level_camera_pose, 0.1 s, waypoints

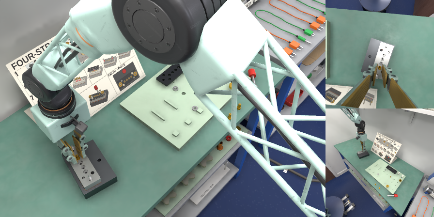R -257 954 564, 0 100 0, -72 0 -69, 18. Camera 1041, 0 79 61, 100 0 0
R436738391500600500428500431018

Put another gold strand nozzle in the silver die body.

R436734391500600500428500431018
